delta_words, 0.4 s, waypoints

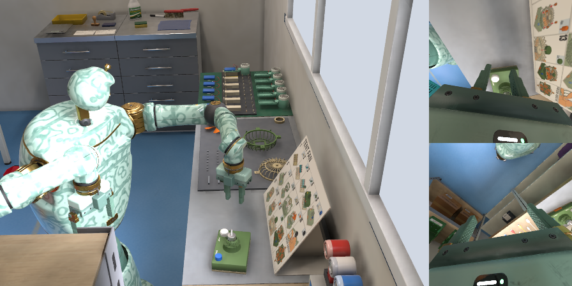R -354 836 1007, 0 100 0, 52 0 86, 110. L 36 974 1297, 2 100 1, 87 -1 -50, 40. Base. Camera 1113, -2 50 86, 100 3 0

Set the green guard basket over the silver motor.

R right 0 tipaway 0 L right 18 down 7 away 155 ccw 9 B500500500
